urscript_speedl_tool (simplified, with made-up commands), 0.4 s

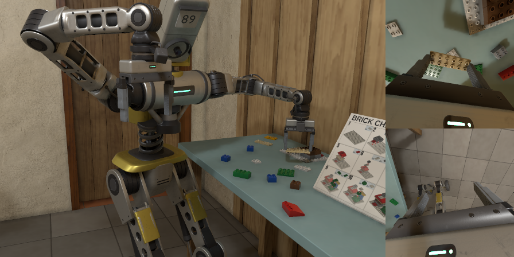R -103 154 803, 0 100 0, -74 0 -67, 110. L 439 410 1414, 0 100 0, 98 0 -19, 89. Base. Camera 497, 0 23 97, 100 -1 0

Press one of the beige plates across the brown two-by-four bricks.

right: speedl(in_tool([0.000, 0.000, 0.000, 0.00, 0.00, 0.00]), a=5)
right: rq_move(0)
left: speedl(in_tool([0.203, 0.107, -0.022, -0.01, 0.00, 1.30]), a=5)
left: rq_move(72)
set_base([0.000, 0.000, 0.000])
